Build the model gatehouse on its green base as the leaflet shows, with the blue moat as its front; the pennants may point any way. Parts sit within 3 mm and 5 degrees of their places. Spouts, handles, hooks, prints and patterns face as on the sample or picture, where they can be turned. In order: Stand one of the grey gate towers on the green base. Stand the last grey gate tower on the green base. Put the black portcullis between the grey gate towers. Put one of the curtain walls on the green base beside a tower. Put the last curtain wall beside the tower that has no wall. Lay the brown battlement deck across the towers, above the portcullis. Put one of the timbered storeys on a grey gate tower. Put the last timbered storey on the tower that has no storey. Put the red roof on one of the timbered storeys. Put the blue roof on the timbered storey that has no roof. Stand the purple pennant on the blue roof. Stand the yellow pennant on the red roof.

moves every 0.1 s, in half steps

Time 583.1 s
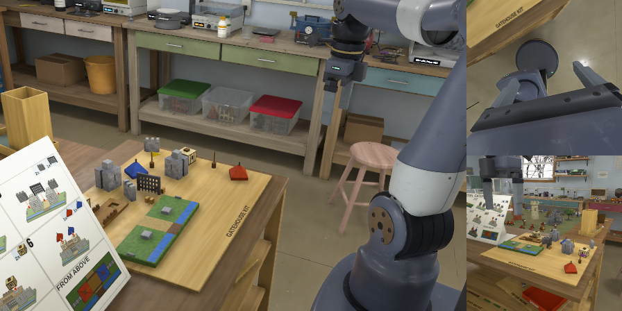C527 R561581477500600500548500588110e590513396

B518438532
B517442530
B515446529
B514452526
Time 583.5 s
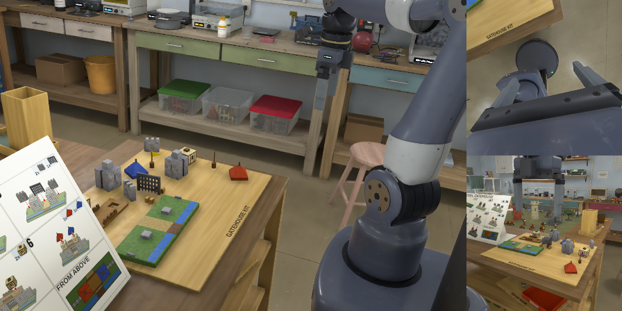C527 R560581499500600500540500592110e596513421

B512458522
B510465518
B508472515
B505481510
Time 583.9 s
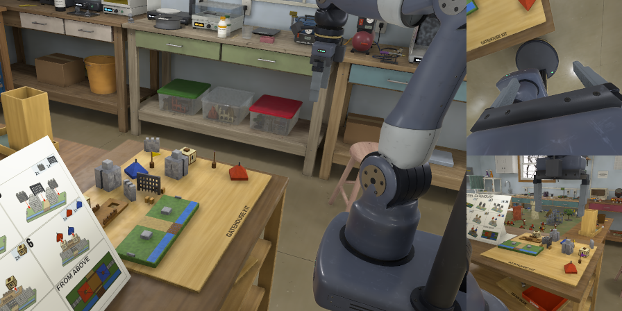C527 R559581511500600500535500594110e598513437

B503489506
hold
hold
hold
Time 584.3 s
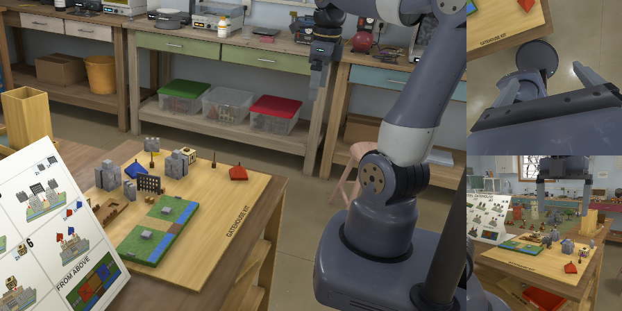C527 R558581512500600500535500594110e599513440

hold
hold
R489496503500494500500
R475494503500488500493
R457502504500482500500
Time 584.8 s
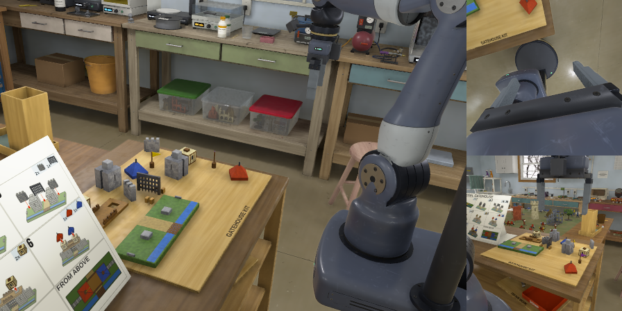C527 R556581513500600500530500595110e598513441

R444514507500476500500
R428526509500468500493
R420532511500464500500
R416536509499462502493
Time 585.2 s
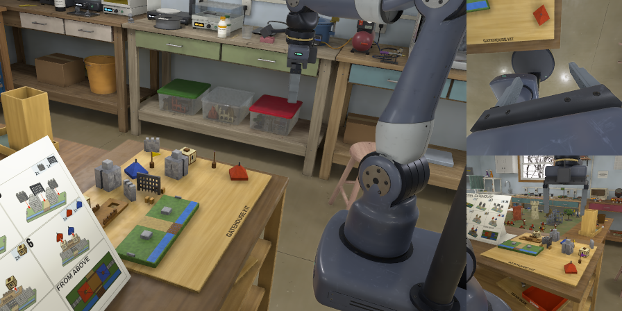C527 R541585514501600500508500600096e593512451

R416538509499462502500
R416540509500462500493
R418542510500462500500
R418544510499462502493
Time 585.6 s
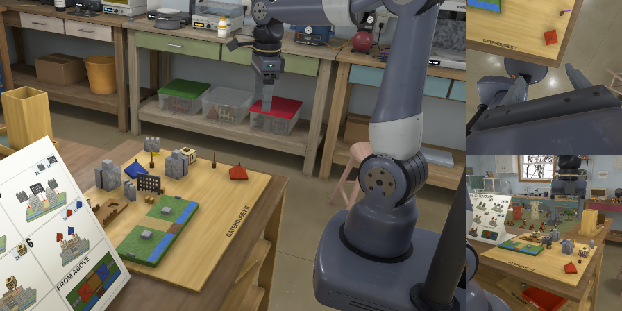C527 R525593516501600500483500599082e582513462

R418544510499464502500
R416546509499462502493
R418546510501462503500
R419548508501462503497
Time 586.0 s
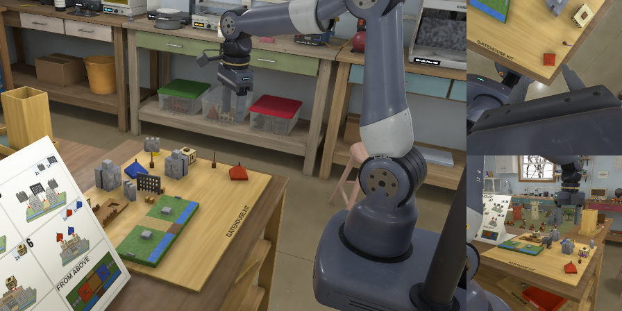C527 R505604518501600500453501588068e567517471

R419548508500462500500
R416550509500462500500
R418552510501464503500
R421556509501464503500
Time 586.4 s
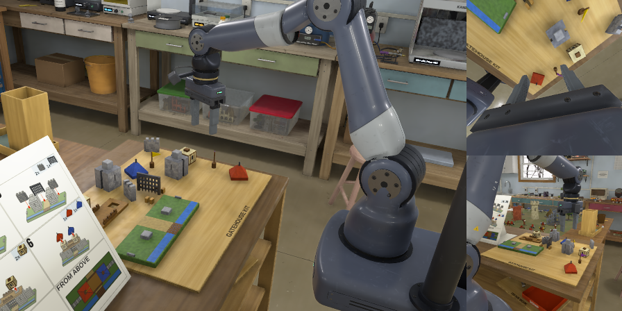C527 R486615520501600500430501571065e552526478

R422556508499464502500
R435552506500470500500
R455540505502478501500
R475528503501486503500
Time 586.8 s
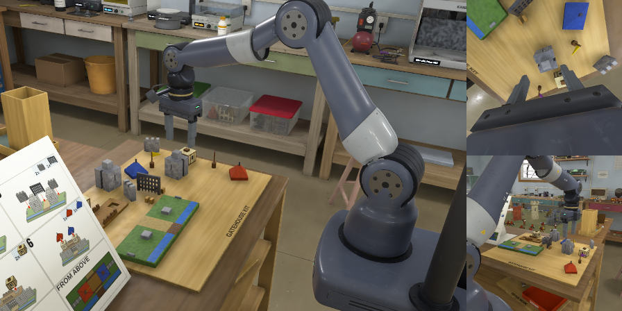C527 R472627521501600500415501553065e539536483

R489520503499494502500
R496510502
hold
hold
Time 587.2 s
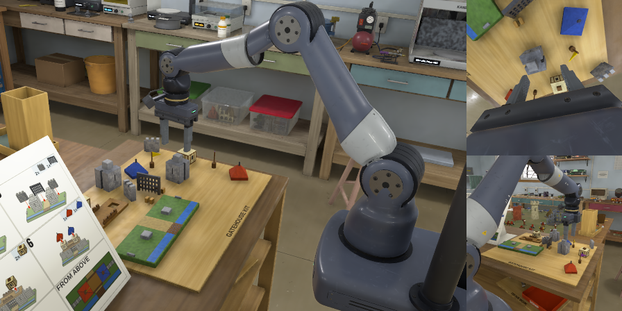C527 R470629522501600499414501551065e537538484

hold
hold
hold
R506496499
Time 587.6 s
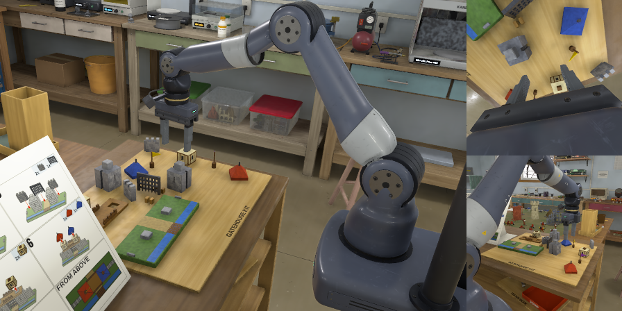C527 R470629522500600499414501551065e537538484

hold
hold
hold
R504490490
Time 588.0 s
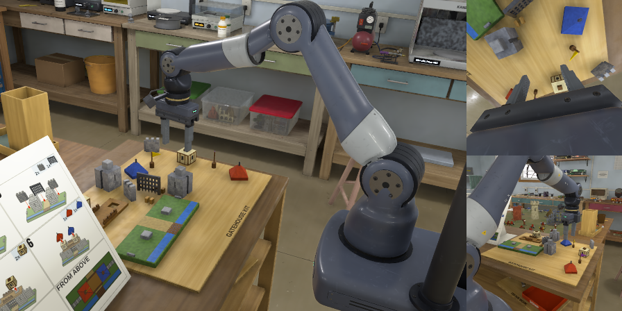C527 R470629521501600499414501551065e537537484

R506482480
R510480461500498500500
R513486445
R517490428500498500500
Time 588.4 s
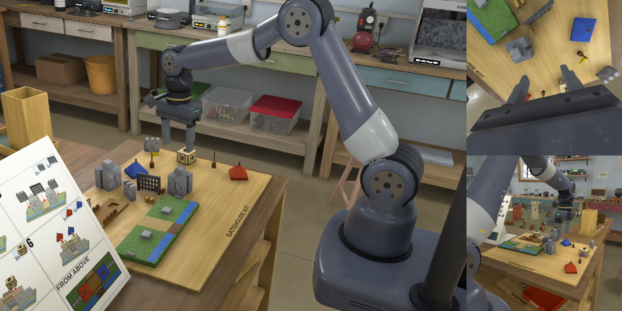C527 R472626512501600499413501550065e540533479

R517496424500496500500
R516502432
R512508451500498500500
R509510470
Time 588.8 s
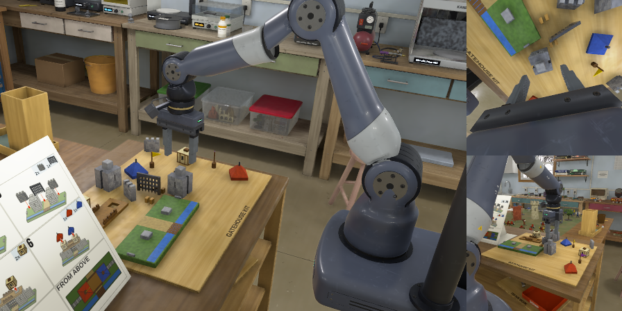C527 R475627499501600500412501548065e543529472

R505510484
hold
hold
hold
hold
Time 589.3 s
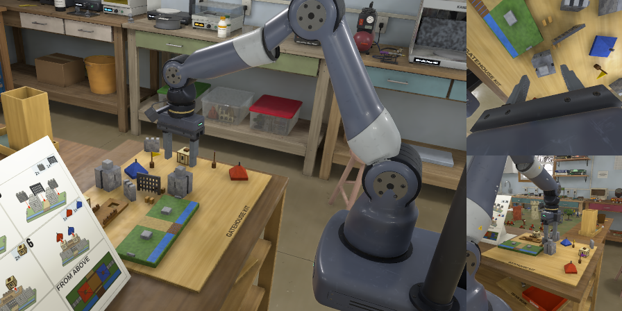C527 R475628498501600500412501548065e543528472

R503514499502498501500
R504532498502496501500
R503544499
R502546501
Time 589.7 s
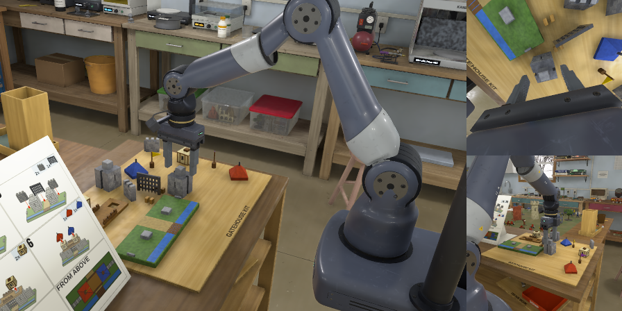C527 R476635497500600500412500547065e541530472

R502540501
R503528499499500502493
R503516499
R503508499
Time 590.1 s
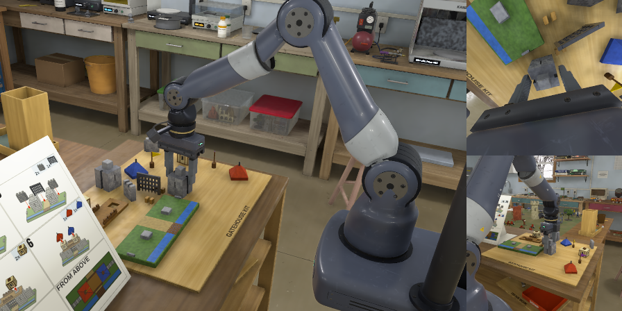C527 R476641497500600500412500547058e539532474

R501504498500500500493
hold
R502498501500500500493
hold
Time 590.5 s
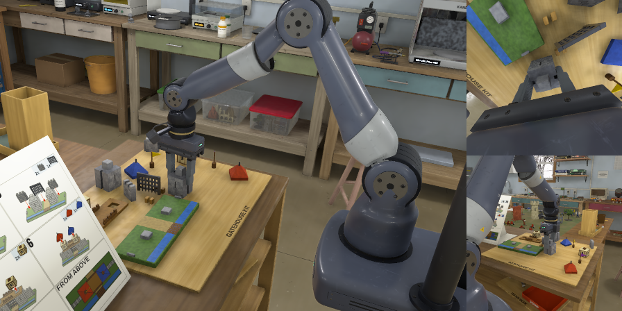C527 R476642497500600500412500547047e538533474

R502498501500500500493
hold
R502496501
R502482501502500501504
R502464497502502501500
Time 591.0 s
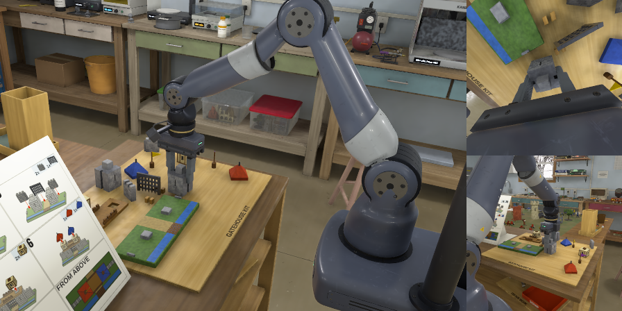C527 R476639497500600500412500547047e539532473

R497454482500512500500
R493452470498522499500
R491462459498530499500
R490472451500536500500
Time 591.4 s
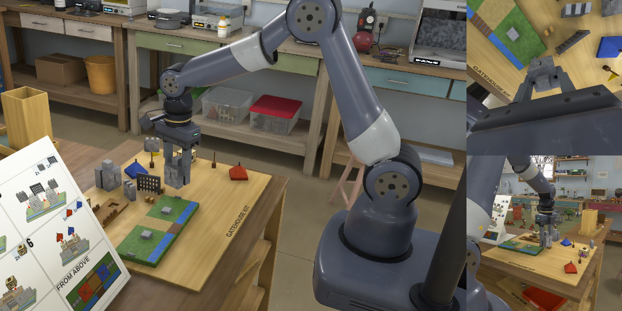C527 R474631490501600500422501562047e542529469

R490480449500538500500
R490484449500538500500
R490488449500538500500
R491492447500540500500
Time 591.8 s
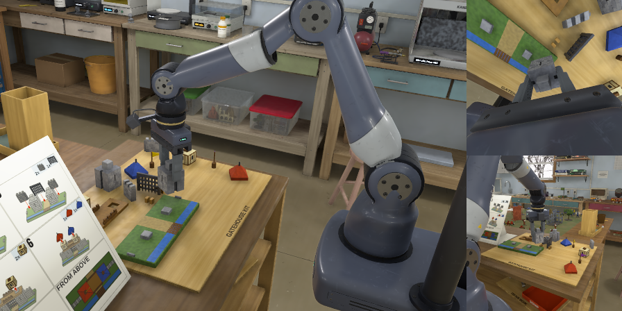C527 R471628479501600500443500582047e542528464

R490494449500538500500
R490494449499538502500
R490496449499538502500
R490498449500540500500
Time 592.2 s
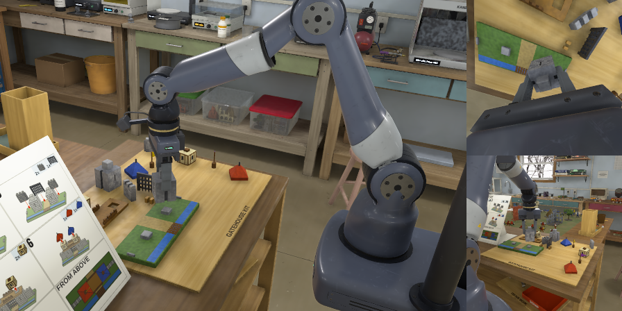C527 R469628467500600500469500595047e542527460

R490500449500538500500
R490500449500538500500
R491502450500538500500
R490504449500538500500
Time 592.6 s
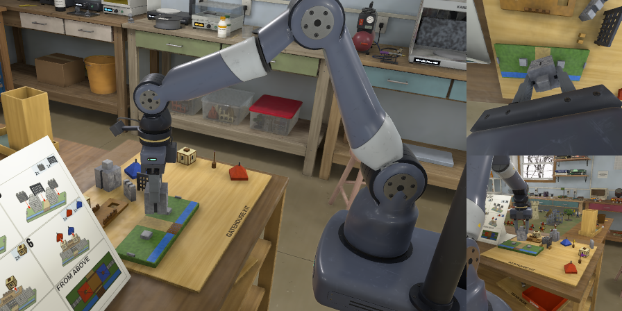C527 R467629456501600500498500600047e540529455

R490506449501538503500
R490508451501538503500
R494510461500532500500
R495510471498522499500
